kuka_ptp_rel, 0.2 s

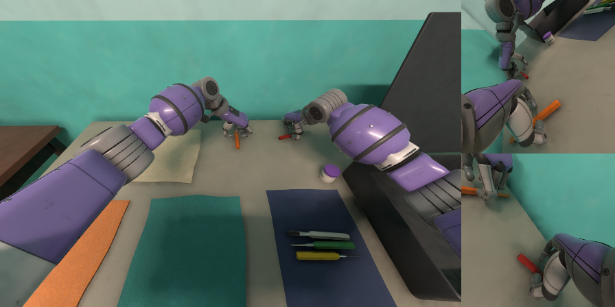R joints 84 41 -51 84 43 -64 12, 654 -243 15, 6 -18 -98, 95 31 0, 16, tips 17 26 106, 17 69 108, 6 44 74, -10 40 66. L joints 99 8 -59 47 85 -69 -65, 638 -25 14, 11 0 -99, 0 100 0, 15, tips 17 -25 107, 17 -68 108, 6 -43 75, -10 -40 66. Torso joints 357. Base. Head 0 49. Camera 185 0 433, 66 0 -75, 0 -100 0

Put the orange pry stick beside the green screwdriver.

R: PTP_REL {A1 -0.85, A2 -0.32, A3 -0.17, A4 -0.78, A5 -0.60, A6 1.22, A7 -0.04}
R: GRIP(15.1)
L: PTP_REL {A1 -0.74, A2 -0.27, A3 0.04, A4 -0.83, A5 -0.31, A6 0.82, A7 -0.57}
L: GRIP(15.1)
